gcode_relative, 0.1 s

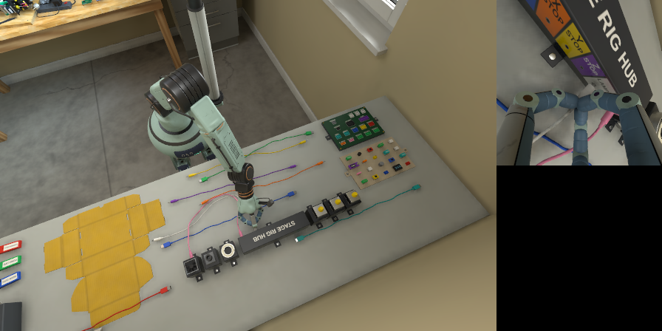R 537 151 33, 59 -7 -80, 31 -90 30, 0, tips 0 -9 133, 4 3 130, -7 7 134. Base. Camera 742 89 1019, -42 13 -90, 38 92 -4

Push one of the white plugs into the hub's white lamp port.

G91 G1 X0.6 Y1.0 Z0.0 A0.0 B0.0 C0.0 S9.6
